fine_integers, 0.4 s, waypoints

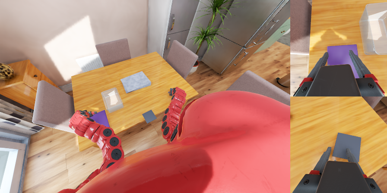R 554 -550 30, 50 -30 -81, -53 -85 -1, 50. L 634 216 97, 51 0 -86, 2 -100 1, 70. Camera 148 -33 833, 50 -25 -83, -45 -89 0
55364,-54951,2978,27341,-7941,8802,5000,63370,21608,9685,30241,298,8373,7000

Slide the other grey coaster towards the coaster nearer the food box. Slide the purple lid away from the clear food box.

56681,-59988,3153,26474,-9335,8630,5000,57007,19985,4154,29963,325,9624,7000
